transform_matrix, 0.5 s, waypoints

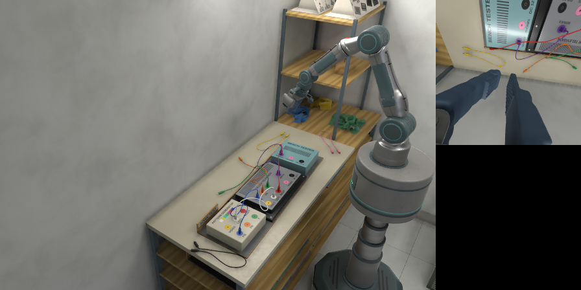R 547 -238 344, 34 -12 -93, 45 89 5, 16. Base. Camera 360 1611 1325, 26 -79 -55, -95 -30 -2
matrix: -0.828 0.448 0.338 0.547 0.436 0.893 -0.115 -0.238 -0.353 0.052 -0.934 0.344; gripper: 0.016
base: 0.000 0.000 0.000

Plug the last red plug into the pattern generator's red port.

matrix: -0.440 0.818 0.371 0.556 0.874 0.484 -0.031 -0.298 -0.205 0.311 -0.928 0.294
base: 0.000 -0.001 0.000
